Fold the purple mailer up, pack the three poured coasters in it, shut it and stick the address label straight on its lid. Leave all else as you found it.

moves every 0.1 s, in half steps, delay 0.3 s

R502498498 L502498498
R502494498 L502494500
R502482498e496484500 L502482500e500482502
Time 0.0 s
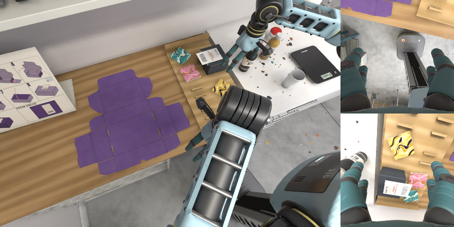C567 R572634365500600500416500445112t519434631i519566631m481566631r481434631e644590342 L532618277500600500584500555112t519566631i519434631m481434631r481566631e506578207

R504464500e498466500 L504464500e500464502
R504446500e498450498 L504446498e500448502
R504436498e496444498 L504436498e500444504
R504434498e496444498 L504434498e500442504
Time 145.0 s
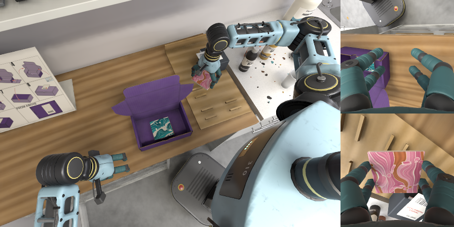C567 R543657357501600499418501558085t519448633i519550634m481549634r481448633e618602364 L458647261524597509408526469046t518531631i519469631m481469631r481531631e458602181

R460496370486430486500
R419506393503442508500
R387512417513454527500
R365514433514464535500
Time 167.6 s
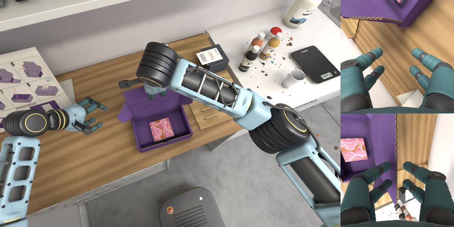C567 R488616324486590541472457586018t519483631i519517631m481518631r481483631e564591277 L437640306537582544462557427048t519532631i519468631m481467631r481532631e422604206

Rt500504500i500495500m500496500r500505500
Rt500504500i500495500m500495500r500505500
Rt500504500i500495500m500496500r500505500
Rt500505500i500495500m500496500r500505500
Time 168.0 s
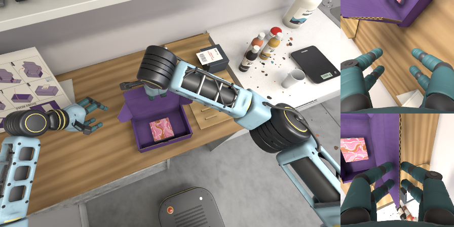C567 R488618324487591540472458586010t519487631i519513631m481514631r481487631e565591277 L437640306537582544462557427048t519532631i519468631m481467631r481532631e422604206

Rt500501500i500500499m500495500r500500499
Rt500502499i500495498m500497499r500505498
Rt500506497i500487494m500489495r500512495
Rt500511494i500481490m500484491r500519491
R505498495502500502500t500512494i500480490m500482491r500520490
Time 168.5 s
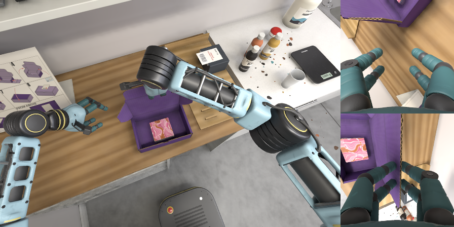C567 R488617324487591540472458586002t519491631i519510632m481510632r481491632e565591277 L437640306537582544462557427048t519532631i519468631m481467631r481532631e422604206

R508500483521500506500m500483491
R514504466542500513500i500481490
R520512447561500519500
R525522437571500522500
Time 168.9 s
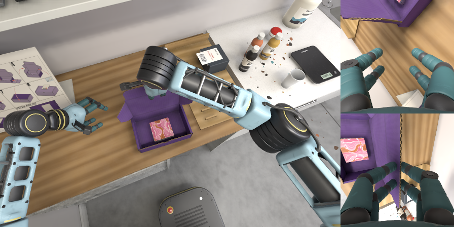C567 R488618324487590541472457586000t519493630i519508631m481508631r481493631e565591277 L437640306537582544462557427048t519532631i519468631m481467631r481532631e422604206

R521534439575498523500
R516544452575498523500
R510554469571498522500t500509496m500481490r500517491
R506562485569500520500e515544490
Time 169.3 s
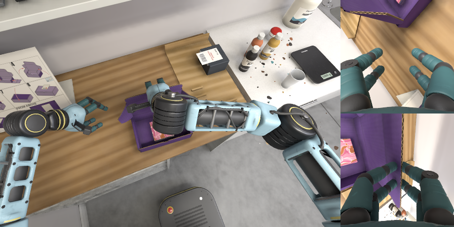C567 R491619317479569569479427566000t519493630i519508631m481509631r481493630e576599281 L437640306537582544462557427048t519532631i519468631m481467631r481532631e422604206

R502566502565500519500t500506498i500478489r500513494e505542487
R498566516563498519500t500507497m500481490r500514493e494542485
R495560525558498517500e486540484
R493554527552498514500t500509495i500481490m500483491r500516491e478534482
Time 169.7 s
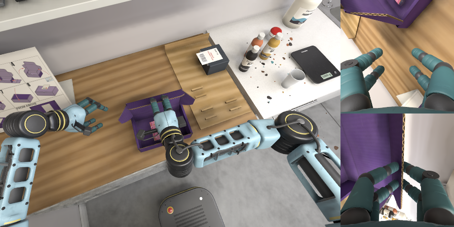C567 R493625311472531591491405530000t519496629i519510632m481510631r481496629e582607281 L437640306537581544462557427048t519532631i519468631m481467631r481532631e422604206

R493544525544498511500
R495538523535498508500
R496530519527500507500
R497526512519500506500
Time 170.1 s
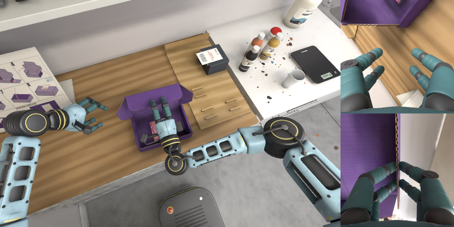C567 R491634316470497595501400497000t519495630i519509631m481509630r481495630e581613278 L437640306537582544462557427048t519532631i519468631m481467631r481532631e422604206

R499518506510500503500i500481491m500484493r500517490
R500510502
hold
hold
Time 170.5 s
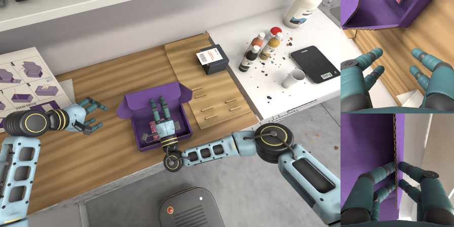C567 R490638319470480593506402481000t519494630i519509631m481509630r481495630e577617275 L437640306537582544462557427048t519532631i519468631m481467631r481532631e422604206

R509482475473500491500
R516462450450500484500e541468525
R523452425439500481500t500511494i500482491m500485493r500518489e543464525
R527456418446498482500e528472517
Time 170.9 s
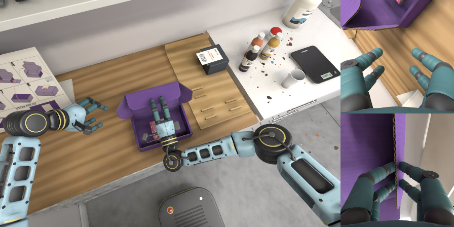C567 R490638319470479593507402481000t519494630i519509631m481509630r481495630e576618275 L437640306537582544462557427048t519532631i519468631m481467631r481532631e422604206

R521464435454500485500e515480510
R514468462460500487500t500508496i500487494m500489495r500514492
R505470487471500489500t500503499i500495499m500496499r500505498
R504472498479500492500t500498500i500501500m500501500r500499500
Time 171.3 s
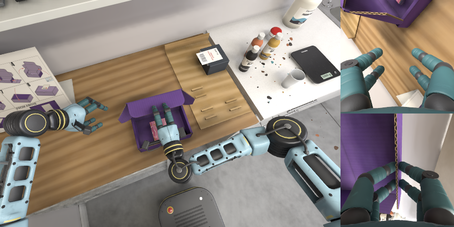C567 R494632307469512594497401512000t519494629i519508631m481509630r481495630e582613279 L437640306537582544462557427048t519532631i519468631m481467631r481532631e422604206

R514472482485500496500t500496500i500503500m500503500r500496500
R530470464490500497500t500494500i500505499m500505499r500493500
R559474467487500495500t500480501i500519499m500519500r500479500
R587480484485500496500t500477501i500524498m500522500r500476500e574488509
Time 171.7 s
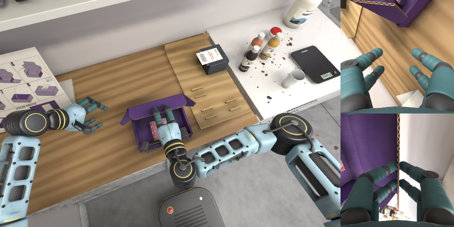C567 R495628305471530591491405529001t519493630i519510632m481510631r481493630e583611280 L437640307537582544462557427048t519532631i519468631m481467631r481532631e422604206

R614488507481502494500t500481501i500518500m500518501r500480501e603486506
R628492523481502494500m500509500r500489500e629482499
R629498535479498492500e639480486
R620504544479492490500e646474473
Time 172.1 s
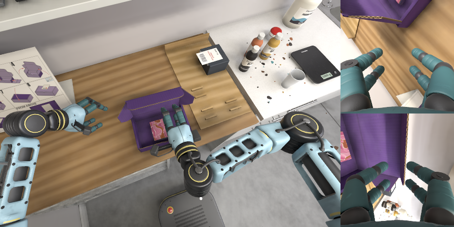C567 R505624301471538588488407536038t519474631i519527631m481527631r481475631e589610281 L437640306537581544462557427048t519532631i519468631m481467631r481532631e422604206

R598518559474472487500
R575530572470452483500
R558538584466436482500
R549540591466430484500
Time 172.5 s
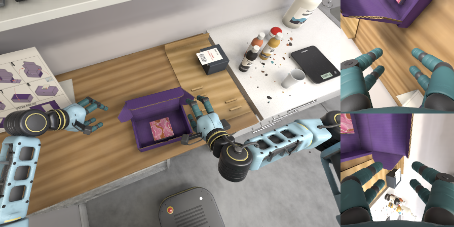C567 R525624307470550581482413547049t519468631i519533631m481532631r481468631e612606280 L437640306537582544462557427048t519532631i519468631m481467631r481532631e422604206

R544540598466430486500
R540540600466430486500
R538540602466430486500
R533538595468432488500
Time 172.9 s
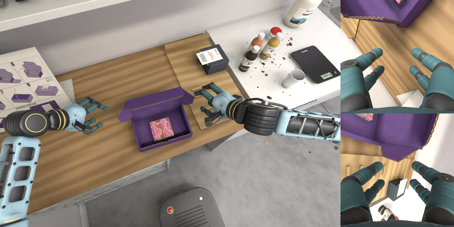C567 R534632321453569556454427551049t519468631i519533631m481532631r481468631e633600272 L437640306537582544462557427048t519532631i519468631m481467631r481532631e422604206

R521524562479450494500
R509510527490472499500
R504502504
hold
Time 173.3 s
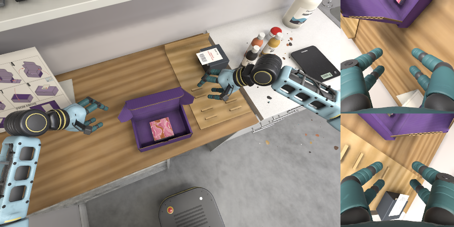C567 R539639337445581520430442541049t519468631i519533631m481532631r481468631e629598274 L437640307537582544462557427048t519532631i519468631m481467631r481532631e422604206

hold
hold
R463500496494502497500 L531502521494500499500
R429498492487502495500 L559502539487502495500
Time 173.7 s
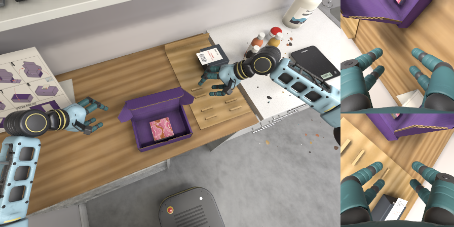C567 R540640339443581514427443537049t519468631i519533631m481532631r481468631e625599276 L437640306537582544462557427048t519532631i519468631m481467631r481532631e422604206

R412498486487502495500 L577502541487502495500
R419500481 L576500531
R435498477e457494515 L568498516
R446496472 L561494507
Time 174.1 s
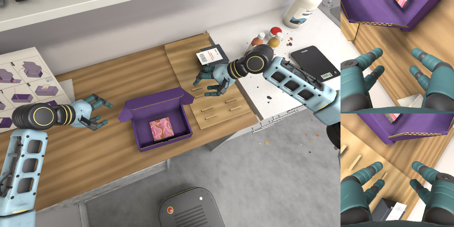C567 R533640338445583510426446540049t519468631i519533631m481532631r481468631e621599278 L443640310539583541463554425048t519532631i519468631m481467631r481532631e424604210

R454496471504500502500 L554496500504500502500
R460500468510500503500 L552500496510502503500
R467504460523500507500 L550506484523500507500
R476508447533500510500 L551508468533500510500
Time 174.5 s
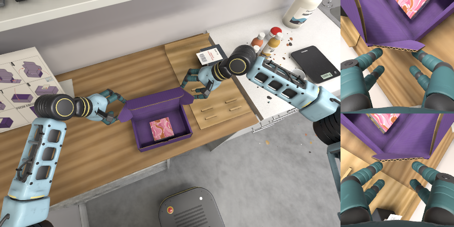C567 R522640335446583509426447541049t519468631i519533631m481532631r481468631e612598281 L454640314539583539463553424049t519532631i519468631m481467631r481532631e428604216

R490512435531500510500 L546514450531500508500
R502518431 L537518441521502504500
R509524437509500505500i500499500 L527524440510502501500
R511530442 L520530445e483502458
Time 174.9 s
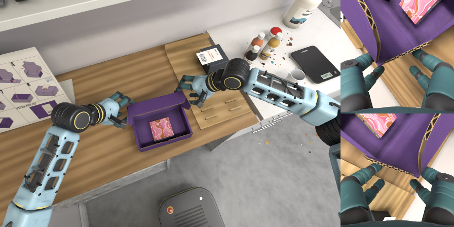C567 R517641328443580520428440534050t519467631i519533631m481532631r481468631e615599281 L462641312535580549460560431049t518533631i519468631m481467631r481532631e426607212

R514534448 L518534450
R514534450 L516534452
R514536452 L514536452
R513538456 L513536456
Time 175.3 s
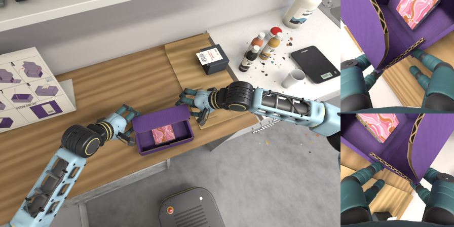C567 R518645318441576525430435530050t519467631i519533631m481532631r481468631e622601277 L466645303534576555458564436049t518533631i519467631m481467631r481532631e421608202

R510536463 L512536462
R507532471e507506495 L511532471i500501500
R506522481i500498499 L506522481
R503512490 Lt501499499
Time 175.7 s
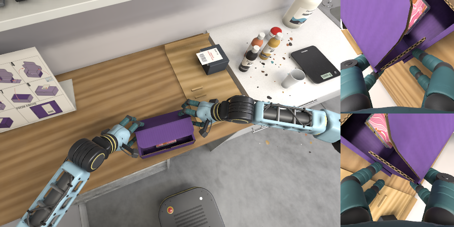C567 R520651311440576525430435530050t519467631i519533631m481532631r481468631e626603275 L469651295534576555459565436050t518533631i519467631m481467631r481532631e419609195

Rt500501500 Li500502500
Ri500497500
Li500503500
Lt500498500
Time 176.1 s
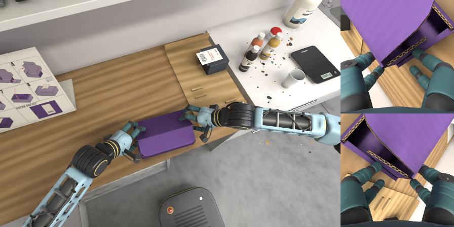C567 R521655308440576525430435530050t519467631i519534631m481532631r481468631e628604274 L470655292535576554459565436051t519533631i519466631m481467631r481532631e419610193

R516488496498504496500t500490500i500507500m500510500r500490500 Li500504500
R540466495493510493500t500489500i500509500
R549442488482522484500t500489500i500510500
R542428477471536475500t500496500i500505500r500496500 Lt499499501i500505500
R524420467462546468500t500501500
R511418460459552463500t500502500
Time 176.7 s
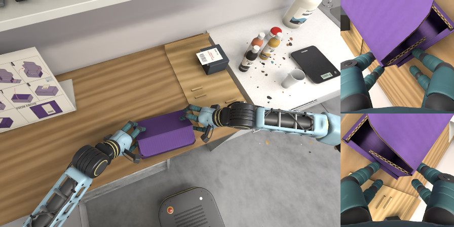C567 R523653308442578525429437532061t518461631i519537631m481538631r481462631e629603273 L470655292535576554459564436050t519532631i519466631m481467631r481532631e419610192

R499422458457556461500 Lt500498500i500505500
R485432457457556461500e399448546
R458452455455558459500e370458544 Li500506500e500498504
R422476451455558459500e339468537 Li500506499
